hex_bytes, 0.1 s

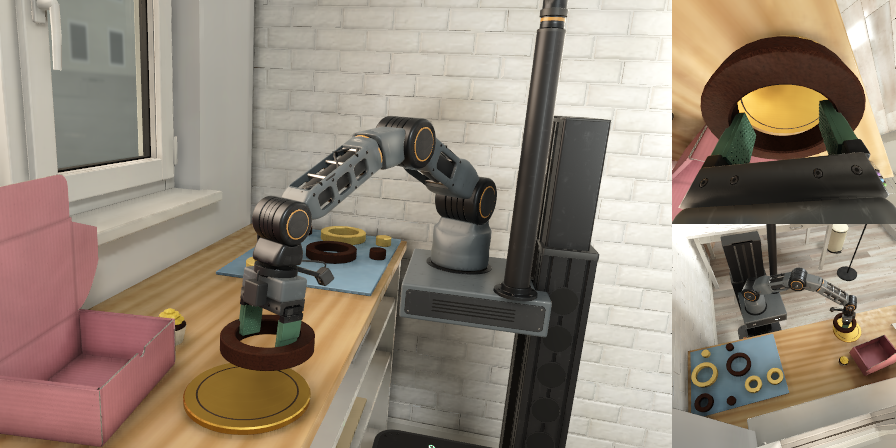R -91 378 800, -9 99 -10, 74 0 -67, 76. Base. Camera 475, 1 23 97, 100 -5 0

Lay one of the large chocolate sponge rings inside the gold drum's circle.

7FA7FE80B8008008002E5800800800
